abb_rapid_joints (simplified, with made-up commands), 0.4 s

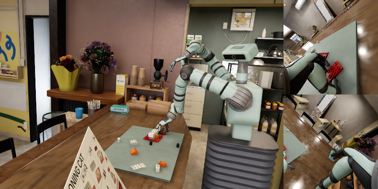R joints 131 65 -81 108 -114 105 -141, 420 -105 420, 0 0 -100, 100 0 0, 81, tips 13 -10 103, 18 89 104, 3 90 105. L joints 119 14 -135 100 104 -68 173, 462 93 12, 2 3 -100, -66 -75 -4, 28, tips 13 -11 90, 13 -67 91, 5 -36 63. Torso joints 312. Base. Camera 216 1400 526, 29 -94 -19, -95 -31 6
T_ROB_R: MoveAbsJ [131.4,64.9,-80.9,107.7,-114.3,105.3,-141.3], v10, fine, tool0;
T_ROB_R: g_MoveTo 80.6;
T_ROB_R: Set_thumb [12.6,-10.3,103.3];
T_ROB_R: Set_index [17.8,89.0,104.3];
T_ROB_R: Set_middle [3.4,89.6,105.3];
T_ROB_L: MoveAbsJ [119.5,14.0,-135.4,100.0,104.5,-68.1,172.7], v10, fine, tool0;
T_ROB_L: g_MoveTo 27.6;
T_ROB_L: Set_thumb [13.3,-11.5,90.3];
T_ROB_L: Set_index [13.2,-67.0,91.3];
T_ROB_L: Set_middle [5.4,-36.3,62.6];
Set_torso [311.9];
Set_base [0.0,0.0,0.0];

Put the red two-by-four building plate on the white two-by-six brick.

T_ROB_L: MoveAbsJ [119.3,13.9,-135.4,99.8,104.4,-68.1,172.7], v10, fine, tool0;
T_ROB_L: g_MoveTo 19.5;
T_ROB_L: Set_thumb [13.3,-16.5,90.3];
T_ROB_L: Set_index [13.8,-59.9,91.4];
T_ROB_L: Set_middle [4.6,-36.3,62.1];
Set_base [-0.1,0.0,0.0];
